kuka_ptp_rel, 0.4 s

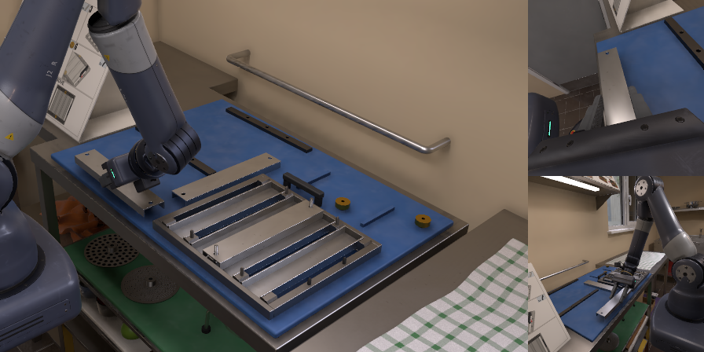R joints 17 38 121 61 60 23, 343 91 48, 1 79 -62, 100 0 1, 44. Torso joints 521. Base. Camera -200 -845 694, 60 61 -51, 73 -68 5

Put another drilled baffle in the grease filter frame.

PTP_REL {A1 13.58, A2 -8.45, A3 0.79, A4 0.60, A5 1.71, A6 8.88}
GRIP(31.5)
